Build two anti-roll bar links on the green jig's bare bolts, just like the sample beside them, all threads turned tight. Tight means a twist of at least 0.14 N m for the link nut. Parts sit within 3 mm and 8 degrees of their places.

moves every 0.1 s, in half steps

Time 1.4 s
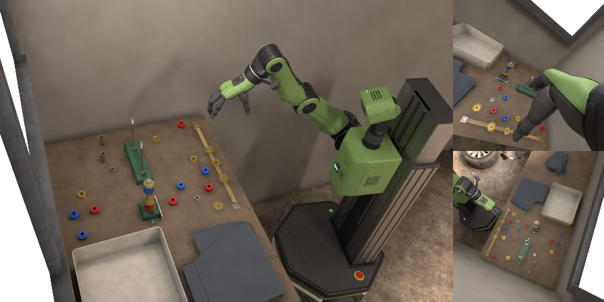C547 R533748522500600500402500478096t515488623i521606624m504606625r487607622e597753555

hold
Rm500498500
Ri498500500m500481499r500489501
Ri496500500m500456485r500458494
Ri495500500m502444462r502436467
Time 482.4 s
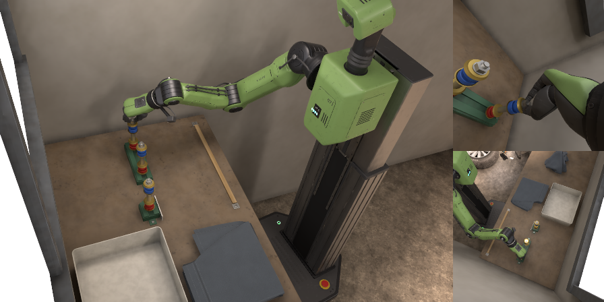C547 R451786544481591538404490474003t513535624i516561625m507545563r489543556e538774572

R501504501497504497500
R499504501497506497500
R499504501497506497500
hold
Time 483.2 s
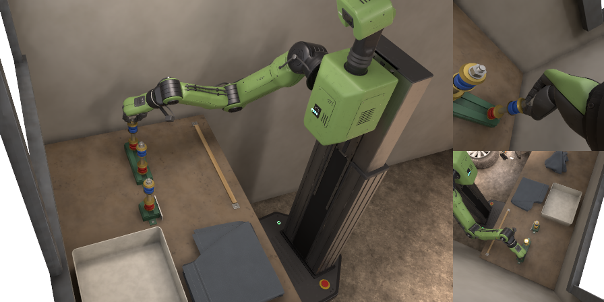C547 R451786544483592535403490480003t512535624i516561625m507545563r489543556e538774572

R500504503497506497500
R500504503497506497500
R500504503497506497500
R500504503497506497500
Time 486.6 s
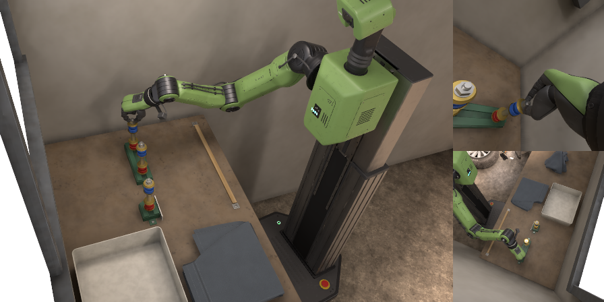C547 R451786544491597524400491501003t513534624i516560625m507545563r489543556e535772570

hold
hold
hold
R501506504499504499500
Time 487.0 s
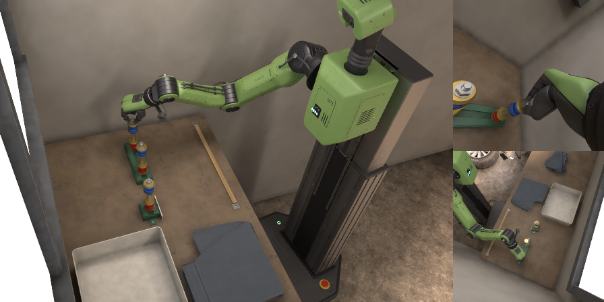C547 R451786544492597524400491501003t513535624i516560625m507545563r489543556e535772570

R501506504497506497500
R501506504497506497500
R501506504497506497500
R501506504496508499500
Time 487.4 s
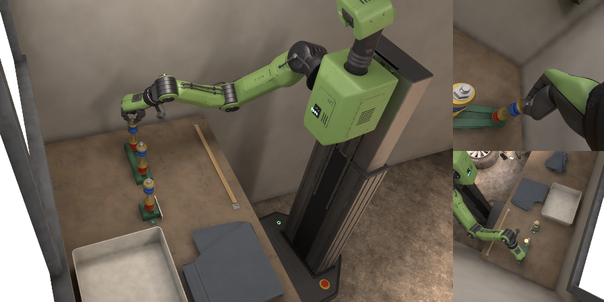C547 R451786544493597523400492504003t514535624i516561625m507545563r489543556e535772570

hold
R501506504497506497500
R501506504497506497500
R501506504497506497500
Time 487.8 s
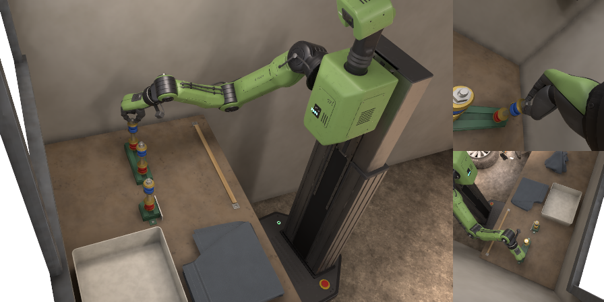C547 R451786545494598521401492508003t514534624i516561625m507545563r489543556e534772569

R501506504497506500500
R501506504496506499500
R501506504496506499500
R500506503497506497500
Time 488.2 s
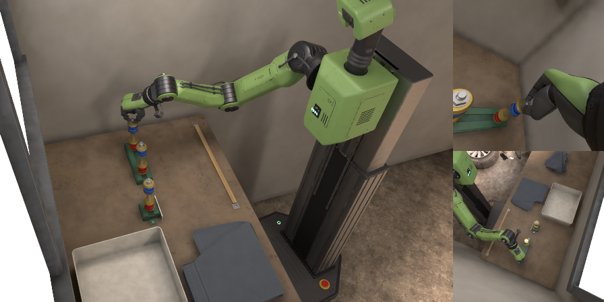C547 R451786545494598519401492511003t514534624i516560625m507545563r489543556e534772569

R500506503499506499500t516539478i509464480
R501506504499504499500
hold
hold
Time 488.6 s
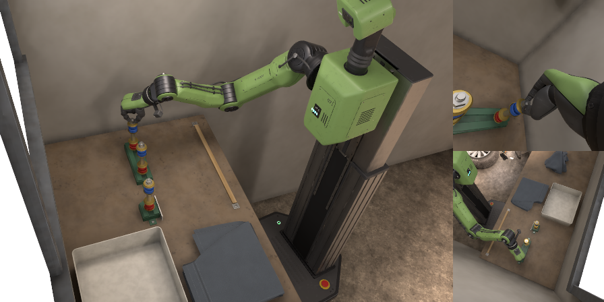C547 R451786545495598519401492512003t515534624i515560625m507545563r489543556e534771569

hold
hold
R500506503499504499500
R500506503497506497500
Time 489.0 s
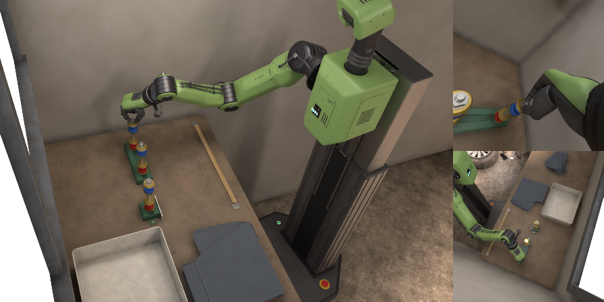C547 R451786545495598518401493513003t516534624i515560625m507545563r489543556e534771569

R500506503496508499500
R501506504496508499500
R501506504496508499500
R501506504497508497500t514539479
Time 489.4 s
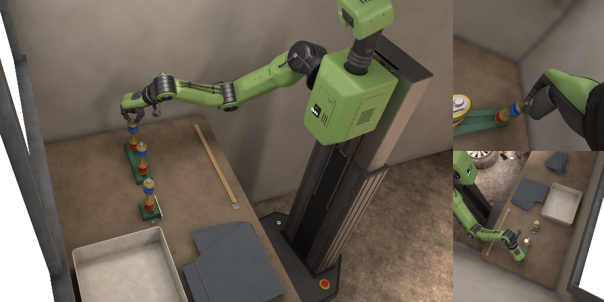C547 R451786545496599516402493517004t517534624i515560625m507545563r489543556e534771569

R501506504497508497500
R500506503497508497500
R500506503497506497500
R501506501496506499500
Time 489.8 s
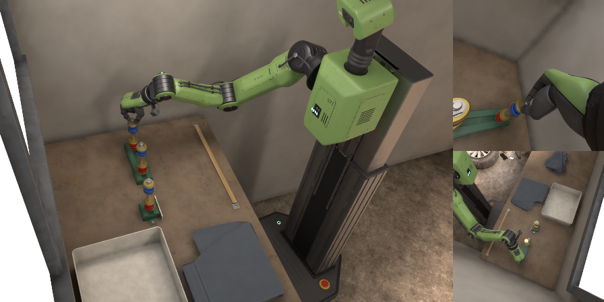C547 R451786545497599515402494521004t517534624i516560625m507545563r489543556e533771569

R501506501496508499500t511539479
hold
R500506503499506499500
R500506503497506500500
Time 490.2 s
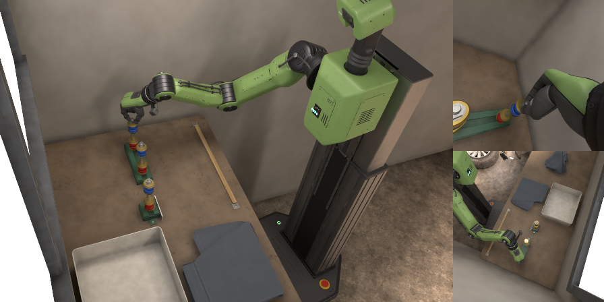C547 R451786545497599513403494524004t517534624i516560625m507545563r489543556e533771569

R501506501496508499500
hold
R500506503497506497500
R501506501497506500500
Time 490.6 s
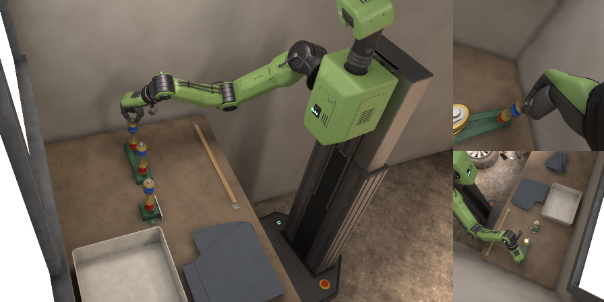C547 R451786545498599511404495527003t517534624i516560625m507545563r489543556e533771568

hold
R501506501499504499500
hold
hold
hold
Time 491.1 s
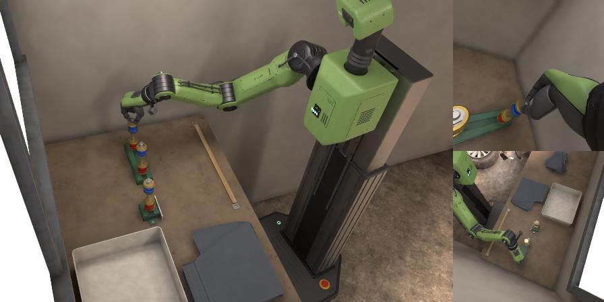C547 R451786545498599510404495528003t517534624i516560625m507545563r489543556e533771569

R501506501499504499500t510538479i508464480
hold
R500506503499506499500
hold
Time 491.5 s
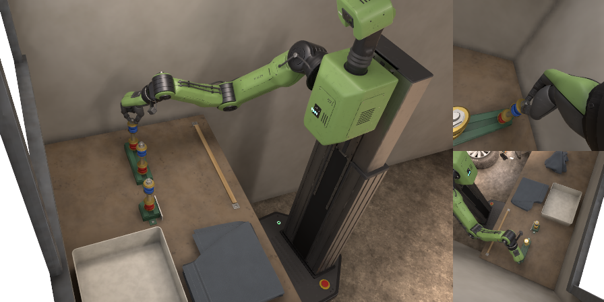C547 R451786545497600509405495530004t517534624i516560625m507545563r489543556e533770569

R503506503497506500500
hold
R500506503499504499500
R500506503499504499500
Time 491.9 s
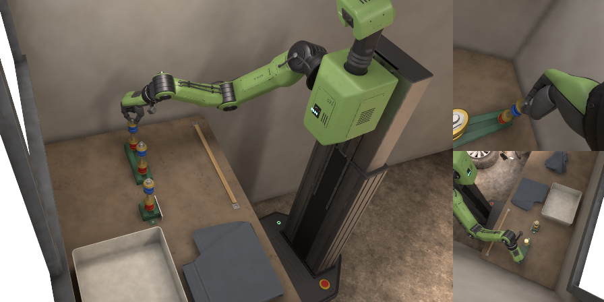C547 R451786545497600508405495532003t517534624i516560625m507545563r489543556e533771569

R501506501499506499500
hold
R500506503499504499500
R501506501499504499500
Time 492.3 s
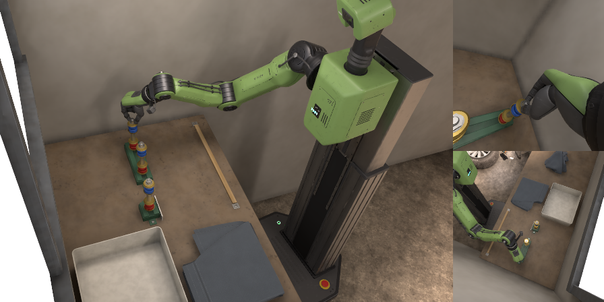C547 R451786545497600507406495534003t517534624i516560625m507545563r489543556e533770569

R501506501499506499500
R500506503497506500500t509538480
hold
R501506501499504499500
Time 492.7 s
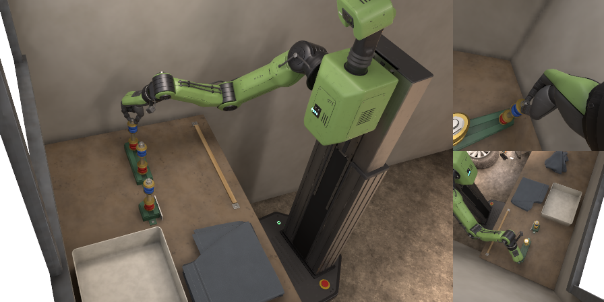C547 R451786545496600506407495536003t517534624i516560625m507545563r489543556e533771569

R500506503499504499500
R500506503499504499500
R501506501499504499500
hold
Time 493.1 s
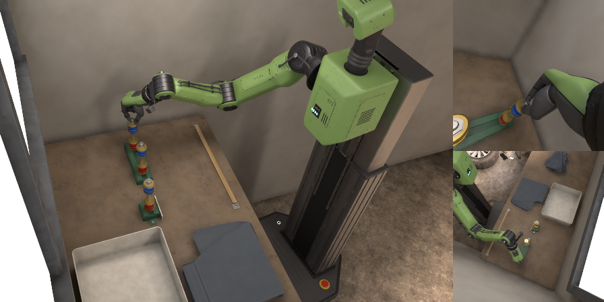C547 R451786545497600505407495537003t517534624i516560625m507545563r489543556e533770569

hold
hold
Rt508538480
hold
hold
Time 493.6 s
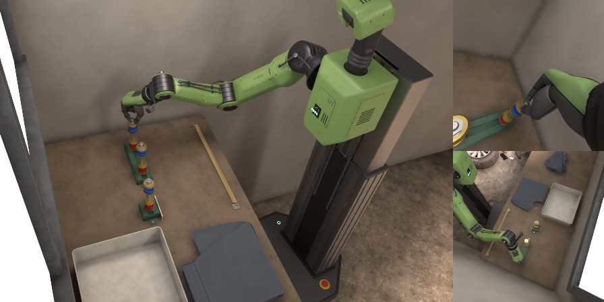C547 R451786545497600505407495538003t517534624i516560625m507545563r489543556e533770569

R500506503499504499500
R501506504497506500500
hold
R500506503499504499500
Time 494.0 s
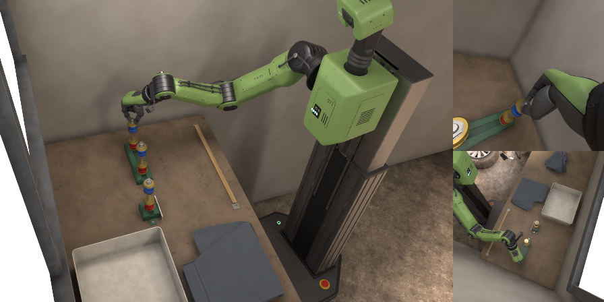C547 R451786545496600504408495539003t517534624i516560625m507545563r489543556e533770569

R500506503499504499500
R501506501499504499500
R503506503497504500500
hold
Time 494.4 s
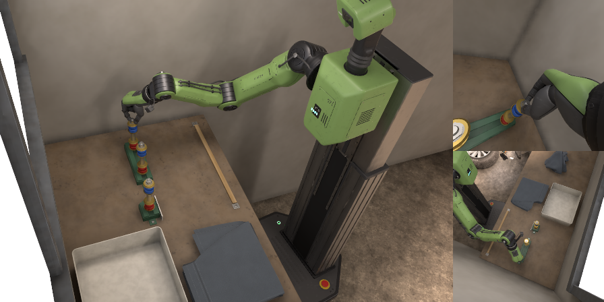C547 R451786545495600502409495541003t517534624i516560625m507545563r489543556e533770569

R501506504499504499500
R500506503499504499500t507538480i508463480
R500506503499506499500
R501506504497506500500
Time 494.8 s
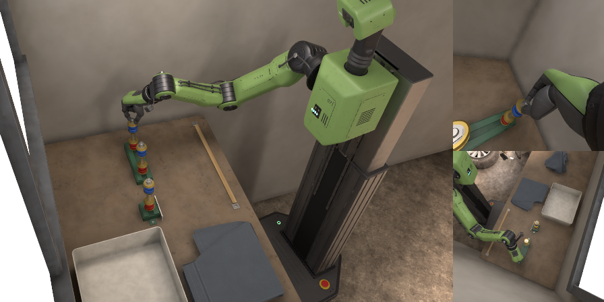C547 R451786545495600501410495543003t516534624i516560625m507545563r489543556e533770569

hold
R501506504499504499500
R501506504499504499500
R501506504499504499500
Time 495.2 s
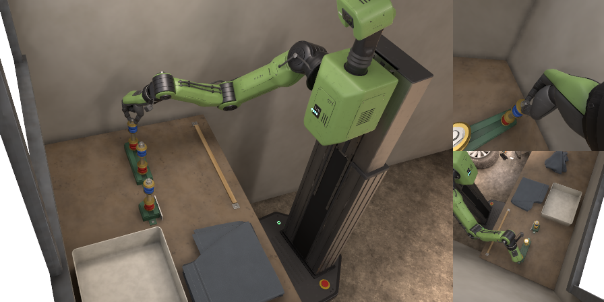C547 R451786545495600500411495545003t516534624i516560625m507545563r489543556e533770570

R501506504499504499500
R501506504499504499500
hold
hold
hold
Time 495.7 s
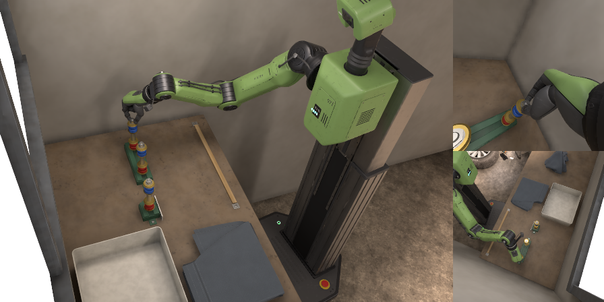C547 R451786545495600499411495546003t516534624i516560625m507545563r489543556e533770570

hold
hold
R501506504499504499500
R501506504497506500500
R501506504497506500500
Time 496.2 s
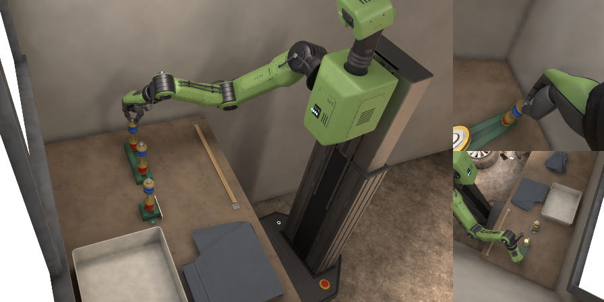C547 R451786545494600499412496548003t516534624i516560625m507545563r489543556e533770570

R501506504497506500500
hold
R501506504499504499500
R501506504499504499500
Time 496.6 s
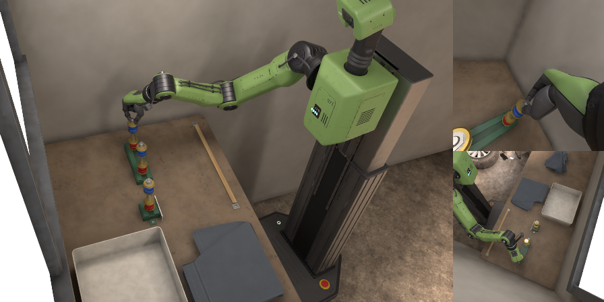C547 R451786545494600497413496549003t515534624i516560625m507545563r489543556e533771570

R501506504499506499500
R501506504497506500500
hold
R501506504499504499500
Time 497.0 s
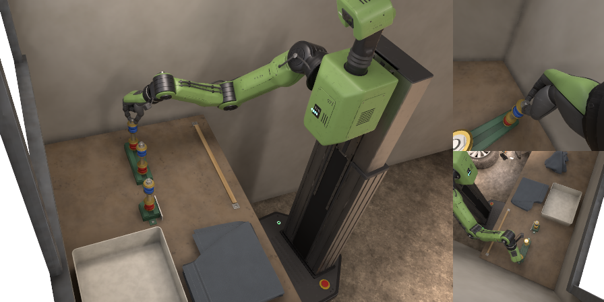C547 R451786545493600496414496552003t515534624i516560625m507545563r489543556e533771570

R501506504499504499500
R501506504499506499500
R501506504497504500500
R501506504497504500500
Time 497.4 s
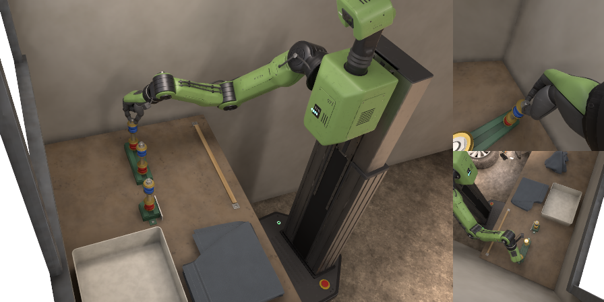C547 R451786545492600495416496553003t515534624i516560625m507545563r489543556e533771570

R501506504499504499500
R501506504499504499500
R501506504499504499500
R501506504499504499500
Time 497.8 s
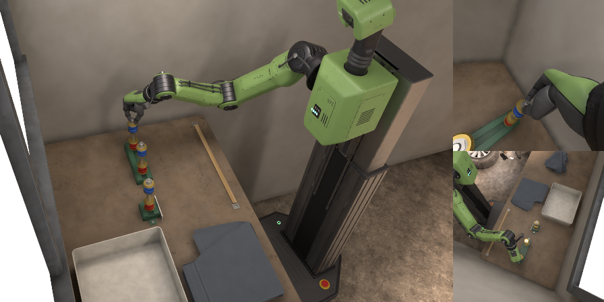C547 R451786545492599494416496555003t515534624i516560625m507545563r489543556e533771570

hold
hold
hold
hold
R501506504497504500500
